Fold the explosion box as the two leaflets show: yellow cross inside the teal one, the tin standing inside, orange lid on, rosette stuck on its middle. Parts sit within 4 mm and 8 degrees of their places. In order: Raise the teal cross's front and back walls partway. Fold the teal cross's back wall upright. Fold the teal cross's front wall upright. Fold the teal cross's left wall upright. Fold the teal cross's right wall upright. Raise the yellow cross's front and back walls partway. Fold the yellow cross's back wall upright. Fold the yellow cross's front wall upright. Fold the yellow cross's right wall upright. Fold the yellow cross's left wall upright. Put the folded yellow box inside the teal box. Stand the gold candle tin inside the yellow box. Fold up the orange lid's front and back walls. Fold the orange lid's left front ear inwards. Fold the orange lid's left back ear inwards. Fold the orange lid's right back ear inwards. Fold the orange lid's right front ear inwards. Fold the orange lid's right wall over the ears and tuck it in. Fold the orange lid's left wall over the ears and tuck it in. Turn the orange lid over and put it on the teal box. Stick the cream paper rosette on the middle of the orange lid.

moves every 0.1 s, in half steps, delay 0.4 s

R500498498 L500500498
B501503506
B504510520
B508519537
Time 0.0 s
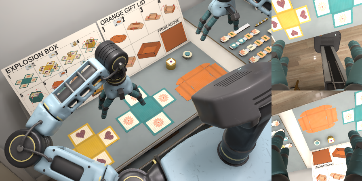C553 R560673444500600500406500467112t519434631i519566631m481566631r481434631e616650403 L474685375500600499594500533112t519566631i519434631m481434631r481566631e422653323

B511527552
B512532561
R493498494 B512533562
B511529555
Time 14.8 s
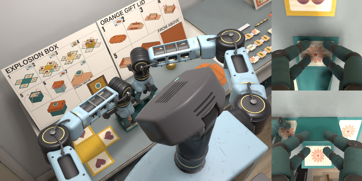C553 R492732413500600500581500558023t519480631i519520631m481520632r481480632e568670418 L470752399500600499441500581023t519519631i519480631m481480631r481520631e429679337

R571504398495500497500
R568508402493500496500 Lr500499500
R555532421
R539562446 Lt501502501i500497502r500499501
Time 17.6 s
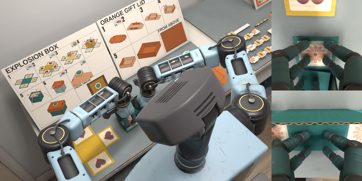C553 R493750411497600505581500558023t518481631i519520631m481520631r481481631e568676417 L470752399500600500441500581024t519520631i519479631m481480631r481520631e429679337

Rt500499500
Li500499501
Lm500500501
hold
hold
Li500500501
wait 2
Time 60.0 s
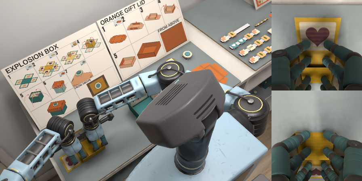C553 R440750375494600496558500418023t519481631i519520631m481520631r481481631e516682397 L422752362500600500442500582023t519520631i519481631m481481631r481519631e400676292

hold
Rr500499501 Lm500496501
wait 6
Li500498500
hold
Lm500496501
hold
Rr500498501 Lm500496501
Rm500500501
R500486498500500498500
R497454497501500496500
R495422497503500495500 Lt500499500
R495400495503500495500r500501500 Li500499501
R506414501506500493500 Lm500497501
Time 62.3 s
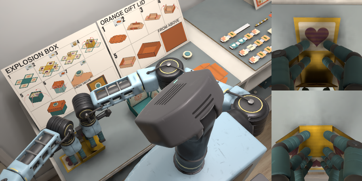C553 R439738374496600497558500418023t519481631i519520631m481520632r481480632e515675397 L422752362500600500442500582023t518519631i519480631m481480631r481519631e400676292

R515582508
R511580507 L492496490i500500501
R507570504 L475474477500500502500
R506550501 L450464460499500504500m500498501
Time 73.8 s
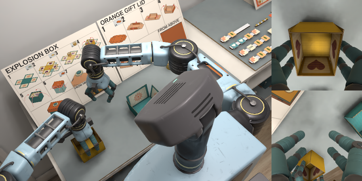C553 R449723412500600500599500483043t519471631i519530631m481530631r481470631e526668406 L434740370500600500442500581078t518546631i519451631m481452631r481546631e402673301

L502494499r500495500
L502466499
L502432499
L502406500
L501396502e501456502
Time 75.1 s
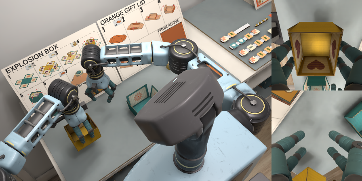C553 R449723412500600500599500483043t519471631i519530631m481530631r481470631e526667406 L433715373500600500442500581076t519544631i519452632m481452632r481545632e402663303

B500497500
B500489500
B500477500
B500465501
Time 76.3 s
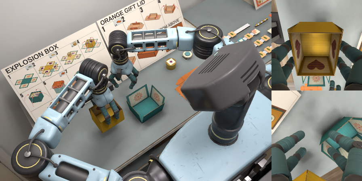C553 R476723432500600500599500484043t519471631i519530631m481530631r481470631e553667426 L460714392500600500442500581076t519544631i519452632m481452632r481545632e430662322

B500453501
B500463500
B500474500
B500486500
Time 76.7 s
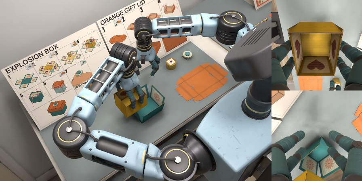C553 R498723447499600500599501484043t519471631i519530631m481530631r481470631e574667441 L482714408500600500442500581076t519544631i519452632m481452632r481545632e451662337

hold
hold
hold
hold
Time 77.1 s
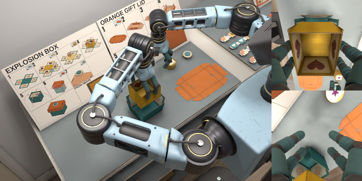C553 R507723454499600500599501484043t519471631i519530631m481530631r481470631e584667448 L492714414499600500441500581076t519544631i519452632m481452632r481545632e460662344

hold
hold
hold
hold
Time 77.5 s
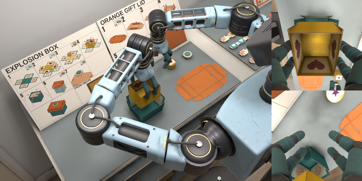C553 R506723453500600500599500484043t519471631i519530631m481530631r481470631e584667448 L491714414500600500441500581076t519544631i519452632m481452632r481545632e460662344

L500516498
L500532498
L500544498
L499550498
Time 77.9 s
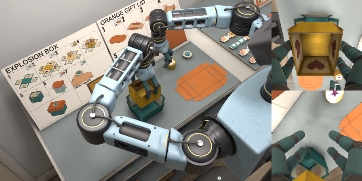C553 R507723453500600500599500484043t519471631i519530631m481530631r481470631e584667448 L491714414500600500441500581076t519544631i519452632m481452632r481545632e460662344

L499562498
L500574498
L502580499
L502582499
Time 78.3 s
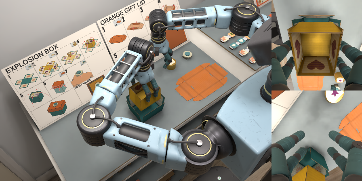C553 R507723453500600500599500484043t519471631i519530631m481530631r481470631e584667448 L491720414500600500441500581076t519544631i519452632m481452632r481545632e460665343

L502568499
L502550499
L502528499
hold
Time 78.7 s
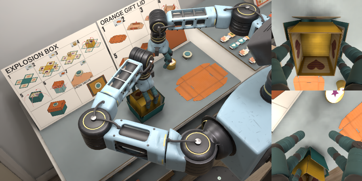C553 R507723453500600500599500484043t519471631i519530631m481530631r481470631e584667448 L491733414500600500442500581076t519544631i519452632m481452632r481545632e460670344

hold
L502500499
hold
hold
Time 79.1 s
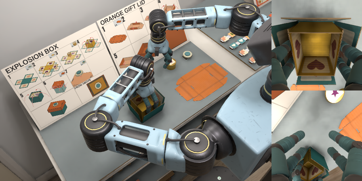C553 R507723453500600500599500484043t519471631i519530631m481530631r481470631e584667448 L490739414500600500442500581076t519544631i519452632m481452632r481545632e461673344

hold
hold
L504500499
hold
hold
L502500500
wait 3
Lt500496500i500505500m500504500r500498500
Lt500499500i500500499m500501500r500501500
Lt500502500i500498500m500498500r500502500
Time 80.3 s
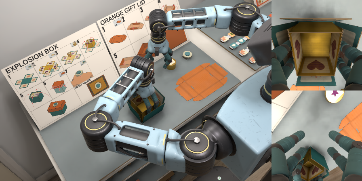C553 R507723453500600500599500484043t519471631i519530631m481530631r481470631e584667448 L491740414500600500442500581077t519544631i519451631m481451631r481545632e461673344

Lt500504500i500497500m500497500r500504500
Lt500503500r500503500
Lr500501500
Lm500502500
hold
L502488499
L502470499
L501442496t500503500i500501500r500501500
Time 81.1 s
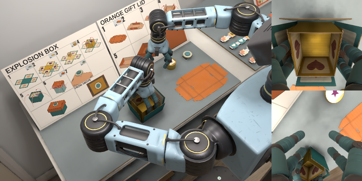C553 R507723453500600500599500484043t519471631i519530631m481530631r481470631e584667448 L491740414500600500441500581083t519547631i519448631m481449631r481548632e461673344

L500412492500498500500i500503500
R515504514500484500500 L493406471500486500500
R535512542500456500500 L480428439500466500500i500502500
R553522567500430500500 L469458410500448500500i500501500m500499500r500501499e484478407
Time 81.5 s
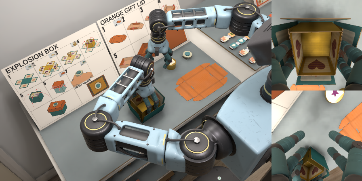C553 R507723453500600500599500484043t519471631i519530631m481530631r481470631e584667448 L491737414500600500441500581083t519548631i519448631m481450631r481548632e460672344

R564530582500414500500 L462482391498438500500i500499500r500502499
R565544585500410500500 L458494382498434500500
R564562582502412500500 L457500378498432500500
R554562565502428500500 L457502378498430500500
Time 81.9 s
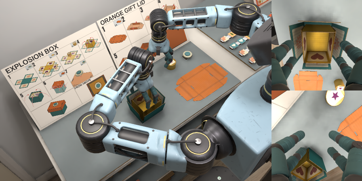C553 R509724457500600500600500497043t519471631i519530631m481530631r481470631e587668450 L488724408500600501433499574084t519550631i519451631m481451631r481548632e458667335

R533542539502456500500 L457502378498430500500
L466502398496442499500
L479500435
L491500469498484500500
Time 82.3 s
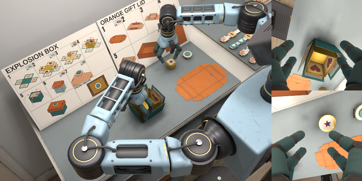C553 R519732471500600500589500546043t519471631i519530631m481530631r481470631e595672454 L481723389499600501411499545084t519550631i519450631m481450631r481550631e458666313

L498500491498494500500
hold
hold
hold
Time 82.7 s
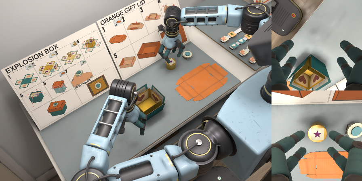C553 R522736474500600500582500557043t519471631i519530631m481530631r481470631e596673454 L476723374500600501401500517084t519550631i519450631m481450631r481550631e462667298

hold
R504498499
hold
hold
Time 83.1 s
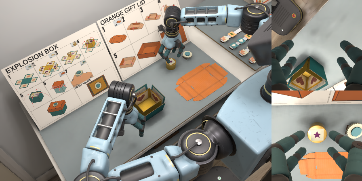C553 R522736474500600500582500557043t519471631i519530631m481530631r481470631e596673454 L476723374500600500401500515084t519550631i519450631m481450631r481550631e462667298

hold
Rt500494500i500505500m500505500r500495500
R504500499498500500500t500483500i500517500m500517500r500483500
R504500501t500481500i500518500m500518500r500481500
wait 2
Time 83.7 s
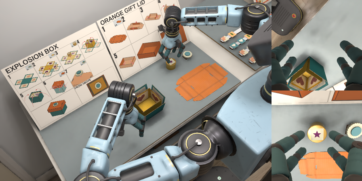C553 R522736474500600500582500557043t519471631i519530631m481530631r481470631e596673454 L476723374500600500401500515084t519550631i519450631m481450631r481550631e462667298

hold
hold
Ri500501500
R502516499t500510500i500488500m500489500r500511500
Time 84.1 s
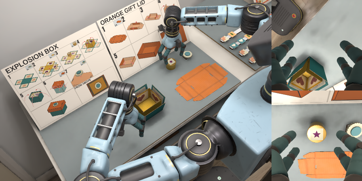C553 R522736475500600499582500557078t519452632i519546631m481546632r481453631e596673454 L476723374500600500401500515084t519550631i519450631m481450631r481550631e462667298

R502550499502500500500
R502568499t500510500m500489500r500511500
R502562499t500511500i500489500m500489500r500511500
R502540499t500511500i500488500m500489500r500512500
R504518499t500512500i500488500m500488500r500512500
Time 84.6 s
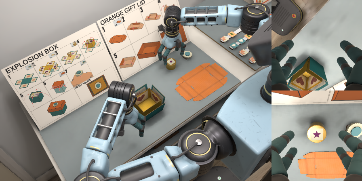C553 R522737475500600499582500557072t519455632i519544631m481544632r481455631e596674454 L476723374500600500401500515084t519550631i519450631m481450631r481550631e462667298

Rt500513499i500487499m500487499r500512499
Rt500513499i500488499m500487499r500513499
Rt500503499i500496499m500496499r500504499
Rt500504498i500491497m500492497r500507498
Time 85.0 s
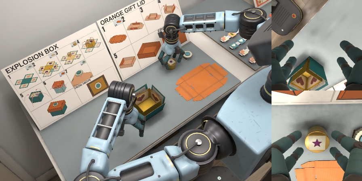C553 R522747474500600500582500557046t519469632i519530631m481531632r481468632e595678453 L476723374500600500401500515084t519550631i519450631m481450631r481550631e462667298

Rt499503498i500493497m500494497r500505498
Ri500493498m500494498
hold
Ri500494499m500495499
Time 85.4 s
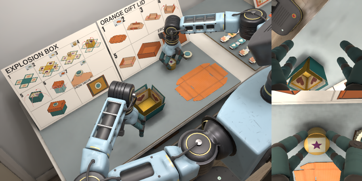C553 R522747474500600500582500557033t519476632i519525632m481524632r481475631e595678453 L476723373500600500401500515084t519550631i519450631m481450631r481550631e462667298

R502492499 Lt500494500i500505500m500505500r500494500
R502456499 Lt500488500i500512500m500511500r500488500
R502416499 Lt500488500m500511500r500488500
R502384499 Lt500488500i500511500m500511500r500488500
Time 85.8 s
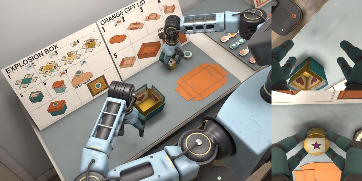C553 R522747475500600500582500557033t518475631i519524631m481524631r481475631e595678453 L476723374500600500401500515084t519550631i519450631m481450631r481550631e462667298

R501374494t500504499i500493498m500494498r500506498 Lt500489500i500511500m500511500r500488500
R492384475t500505499i500492498m500493498r500507498 Lt500495500i500510500m500510500r500495500
R478406449i500491498m500492498r500508498 Lt500495500i500505500m500505500r500495500
R463440420 Lt500499500i500501500r500499500
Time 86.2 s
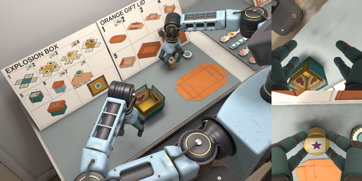C553 R522740475500600501582500557033t518475631i519524631m481524631r481475631e596673454 L476723374500600500401500515064t519539631i519459631m481459631r481540631e462667298

R451468401500498500500 Lt500495499i500505499m500506499r500493499
R446488387 Lt500499500i500502500m500502500r500497500
R445496383 Lt500496499i500506499m500506499r500495499
R445500383 Lt500501500i500499500m500499500r500501500
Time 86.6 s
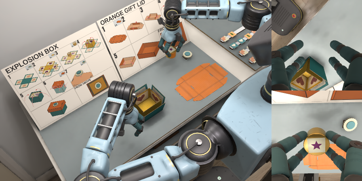C553 R520722470500600501582500557032t519476631i519524631m481524631r481476631e595666454 L476723374500600500401500515046t519531631i519468631m481468632r481532631e462667298

R445500383 Li500499500m500499500r500501500
R445500383498498500500t500503499i500494498m500495499r500505499
R445500383
R443500382
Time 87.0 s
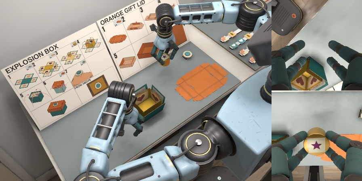C553 R511720452500600501582499558032t519476631i519524631m481524631r481476631e587666450 L476723374500600500401500515040t519528631i519472631m481472631r481528631e462667298

R445502385
R449514392
R458524407i500493499m500494499r500506499
R473522437t500505499i500492498m500493498r500507498
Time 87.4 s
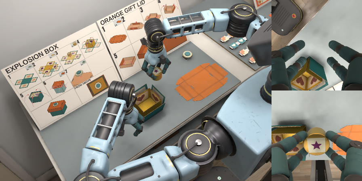C553 R501720433501600500581499558033t519475630i519524631m481524631r481475631e576666441 L476723374500600500401500515043t519529631i519471631m481471631r481529631e462667298

R488512466i500491498m500492498r500508498
hold
Rt500503500i500494499m500496499r500505499
hold
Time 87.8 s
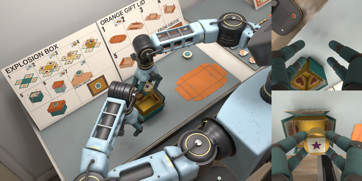C553 R492722415501600500581499558033t519475630i519524631m481524631r481475631e567667431 L476723373500600500401500515043t519529631i519471631m481471631r481529631e462667298

hold
hold
R502498500
R503500503
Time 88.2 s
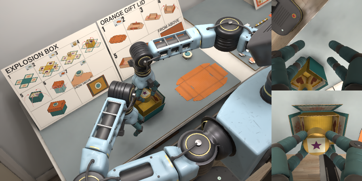C553 R491724413500600500581500559033t519475631i519524631m481523631r481475631e566668430 L476723374500600500401500515043t519529631i519471631m481471631r481529631e462667298

hold
hold
hold
R504524501
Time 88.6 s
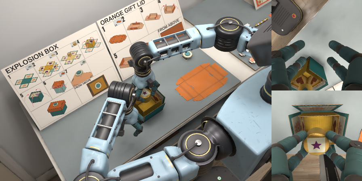C553 R491724413500600500581500559033t519475631i519524631m481524631r481475631e566668430 L476723374500600500401500515043t519529631i519471631m481471631r481529631e462667298

R503550503500498502500
R505570505
R505578505
R507578506t500504499i500492498m500494499r500507499
R505576505t500505498i500491497m500493498r500508498
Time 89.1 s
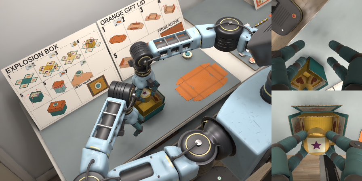C553 R491726413500600500581500559033t519475631i519524631m481524631r481475631e566669430 L476723373500600500401500515043t519529631i519471631m481471631r481529631e462667298

R505558503
R504538501r500509498
R504524501m500493498
R502518499t499504500i500493498m500494499r500507498
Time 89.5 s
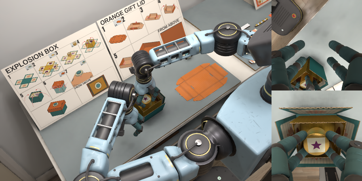C553 R492739414500600500581500559032t519475631i519524631m481523631r481475631e566675430 L476723374500600500401500515043t519529631i519471631m481471631r481529631e462667298

Rt499503500i500494499m500496499r500505499
R504504499
R504500499502500500500
hold
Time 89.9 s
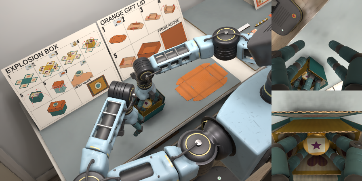C553 R492746415500600500581500559032t519476630i519524630m481523631r481476631e566678429 L476723374500600500401500515043t519529631i519471631m481471631r481529631e462667298

hold
hold
R502500499
R500500498t500504499i500492498m500494499r500507498
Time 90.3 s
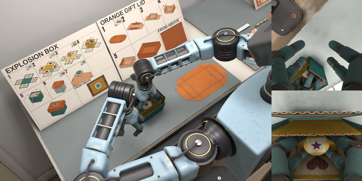C553 R492747415500600500581500559032t519475631i519524631m481524631r481475631e566679429 L476723374500600500401500515043t519529631i519471631m481471631r481529631e462667298

R499500498t500505499i500491498m500493499r500508498
R497500495m500492498
Rr500508498
R500500498
hold
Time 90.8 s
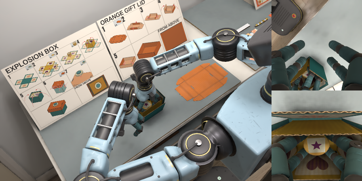C553 R491747415500600501581500559032t519476631i519524631m481524631r481476631e566679429 L476723374500600500401500515043t519529631i519471631m481471631r481529631e462667298

hold
R504498501
R506498501
Rt500504499i500492498m500494499r500507498
R506498501t500503499i500494498m500496499r500505498
hold
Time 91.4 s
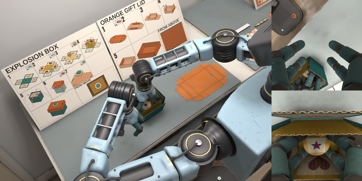C553 R491747414500600501581500559032t519476631i519524631m481523631r481476631e566679428 L476723374500600500401500515043t519529631i519471631m481471631r481529631e462667298

Rr500505499
hold
hold
Rt500501500i500497500m500498500r500503500
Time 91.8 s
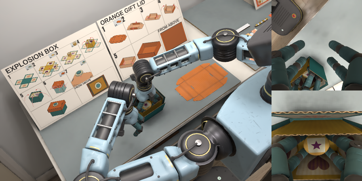C553 R491747414500600501581500559032t519476631i519524631m481524631r481475630e566678429 L476723374500600500401500515043t519529631i519471631m481471631r481529631e462667298

Rt500501500i500501500m500501500r500500499
Rt500498500i500502500m500502500r500498500
Rt500496500i500503500m500504500r500496500
Rm500503500r500497500
Rt500498500i500502500m500502500
Ri500502500m500502500
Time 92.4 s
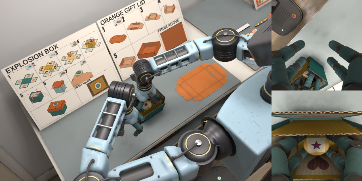C553 R491747414500600501581500559034t519475631i519525631m481525631r481474630e566678429 L476723374500600500401500515043t519529631i519471631m481471631r481529631e462667298

Rt500499500i500502500m500502500
R504484501
R504458499
R504434499i500501500
R502422499r500499500
R505416505500506500500
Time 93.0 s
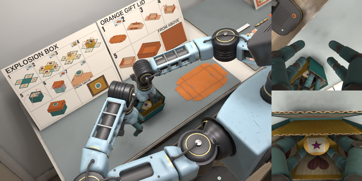C553 R491747414500600501581500559041t519471631i519528631m481528631r481471630e566678429 L476723374500600500401500515043t519529631i519471631m481471631r481529631e462667298

R506412516500514500500
R510426535498532500500 L514504516
R512456557498552500500 L534512544
R516486576498568500500 L554522572
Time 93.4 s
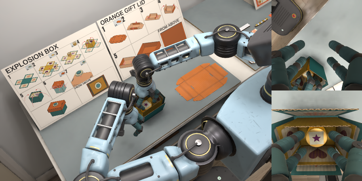C553 R491737414499600501581500559042t519471631i519529631m481529631r481471630e567673431 L476723374500600500401500515043t519529631i519471631m481471631r481529631e462667298

R517504587500576500500 L564526589
R519510589500580500500 L559524577e483504599
R519510587500580500500 L540514547
R517526570500568500500 L520522519
